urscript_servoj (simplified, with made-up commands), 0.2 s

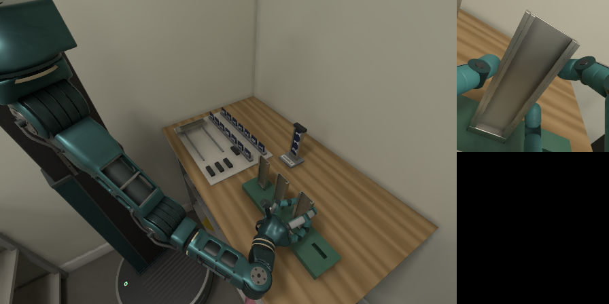R joints -13 33 49 85 -100 -8, 534 350 974, 28 96 -6, 96 -28 2, 57, tips 0 -43 152, 29 17 151, -29 17 151. Torso joints 692. Base. Camera 616 -28 1551, -52 51 -69, 73 68 -5
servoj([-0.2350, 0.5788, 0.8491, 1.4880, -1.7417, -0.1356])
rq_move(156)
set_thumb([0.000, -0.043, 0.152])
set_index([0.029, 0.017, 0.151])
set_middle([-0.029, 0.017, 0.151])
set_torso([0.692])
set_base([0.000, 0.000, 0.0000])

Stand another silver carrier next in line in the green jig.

servoj([-0.2198, 0.6035, 0.7404, 1.5165, -1.7596, -0.2223])
rq_move(182)
set_thumb([0.000, -0.025, 0.148])
set_index([0.017, 0.010, 0.147])
set_middle([-0.017, 0.010, 0.147])
set_base([0.000, 0.000, 0.0002])
